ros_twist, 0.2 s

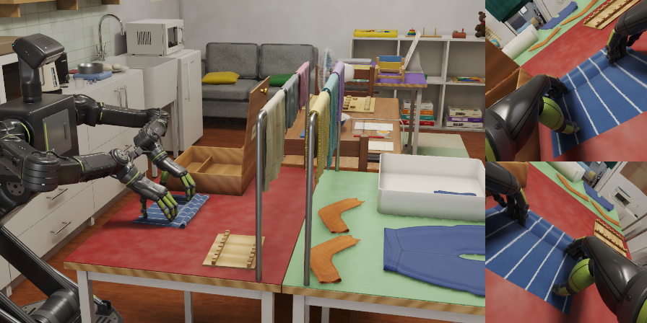R 482 -91 797, 7 13 -99, 99 7 8, 76, tips 15 0 124, 21 90 126, 4 92 125, -13 91 122, -28 92 108. L 485 62 798, 8 -13 -99, -99 6 -9, 75, tips 15 0 124, 21 -90 125, 4 -90 125, -13 -88 122, -27 -87 110. Base. Camera 1137 -1747 1527, -22 93 -30, 97 22 -1

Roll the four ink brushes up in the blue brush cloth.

right_twist: {linear: {x: -0.002, y: -0.001, z: 0.000}, angular: {x: 0.00, y: 0.00, z: 0.00}}
right_gripper: {position: 0.064}
right_thumb: {thumb_x: 0.004, thumb_y: 0.049, thumb_z: 0.003}
right_index: {index_x: 0.000, index_y: -0.014, index_z: 0.000}
right_middle: {middle_x: 0.000, middle_y: -0.008, middle_z: 0.000}
right_ring: {ring_x: 0.000, ring_y: -0.013, ring_z: 0.000}
right_little: {little_x: 0.000, little_y: -0.010, little_z: 0.002}
left_twist: {linear: {x: 0.000, y: 0.000, z: 0.000}, angular: {x: 0.00, y: 0.00, z: 0.00}}
left_gripper: {position: 0.061}
left_thumb: {thumb_x: 0.000, thumb_y: -0.028, thumb_z: 0.005}
left_index: {index_x: 0.000, index_y: 0.010, index_z: 0.000}
left_middle: {middle_x: 0.000, middle_y: 0.010, middle_z: 0.000}
left_ring: {ring_x: 0.000, ring_y: 0.000, ring_z: 0.000}
left_little: {little_x: 0.000, little_y: 0.000, little_z: 0.000}
cmd_vel: {linear: {x: 0.000, y: 0.000}, angular: {z: 0.00}}
